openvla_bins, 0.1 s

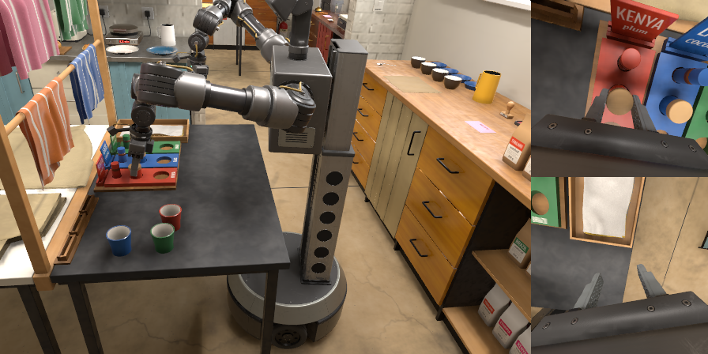R -295 -359 1608, -16 85 51, -48 -51 71, 61. L -435 -28 1275, -29 83 48, -12 -53 84, 40. Base. Camera 722, 5 -85 -52

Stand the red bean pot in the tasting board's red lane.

128 128 128 128 128 128 141 128 129 129 128 128 128 85 128 128 128
